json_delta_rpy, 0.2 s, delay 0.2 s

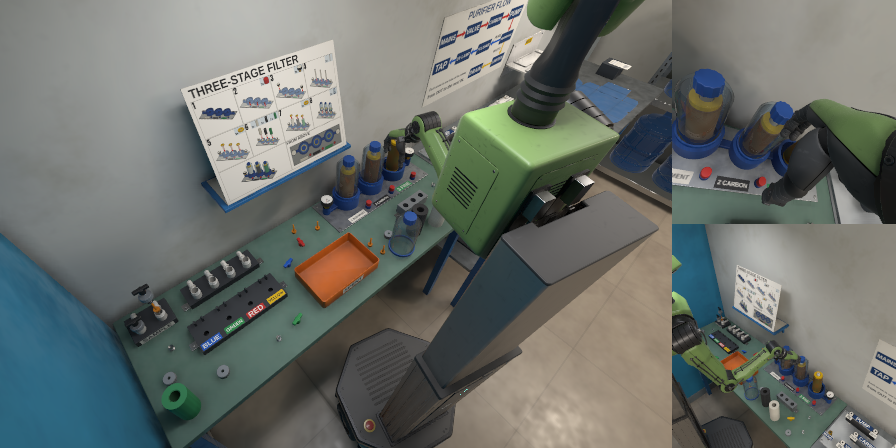R 550 -166 229, 0 0 -100, 100 -4 0, 76, tips 15 1 124, 23 90 125, 7 94 125, -10 40 66. Base. Camera -229 469 1010, 57 -30 -77, -43 -90 3

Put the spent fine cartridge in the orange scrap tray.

{"arm": {"position": {"x": 34.3, "y": -28.5, "z": -1.9}, "rotation": {"roll": -0.1, "pitch": -0.2, "yaw": -3.9}, "grip": 0.74, "thumb": {"thumb_x": 0.0, "thumb_y": -2.5, "thumb_z": -0.1}, "index": {"index_x": 0.5, "index_y": 2.0, "index_z": 0.0}, "ring": {"ring_x": 0.0, "ring_y": -1.0, "ring_z": -0.1}}}
